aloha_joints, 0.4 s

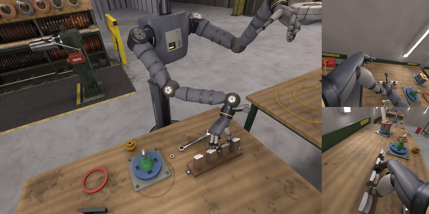R joints 45 -1 -34 53 -22 -99 137, 668 -197 89, 45 -12 -88, -26 -97 0, 45, tips 15 17 124, 24 77 125, 6 76 125, -10 40 67, -21 39 60. L joints 64 18 -11 92 62 -90 52, 616 97 516, -4 -80 -59, -100 7 -2, 96, tips 15 12 123, 21 -106 124, 4 -106 125, -13 -107 122, -28 -104 102. Torso joints 828. Camera 886 -656 722, -65 42 -63, 61 79 -10
[1.113, 0.316, -0.199, 1.606, 1.085, -1.576, 0.909, 1.00, 0.015, 0.012, 0.123, 0.021, -0.106, 0.124, 0.004, -0.106, 0.125, -0.013, -0.107, 0.122, -0.028, -0.104, 0.102, 0.790, -0.025, -0.594, 0.917, -0.391, -1.735, 2.387, 0.47, 0.015, 0.017, 0.124, 0.024, 0.077, 0.125, 0.006, 0.076, 0.125, -0.010, 0.040, 0.067, -0.021, 0.039, 0.060, 0.828]

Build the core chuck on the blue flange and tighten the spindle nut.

[1.114, 0.315, -0.200, 1.605, 1.085, -1.576, 0.909, 1.00, 0.015, 0.012, 0.123, 0.021, -0.106, 0.124, 0.004, -0.106, 0.125, -0.013, -0.107, 0.122, -0.028, -0.104, 0.102, 0.788, -0.023, -0.592, 0.920, -0.389, -1.732, 2.384, 0.45, 0.015, 0.020, 0.124, 0.024, 0.074, 0.125, 0.006, 0.074, 0.125, -0.010, 0.041, 0.066, -0.021, 0.039, 0.060, 0.828]
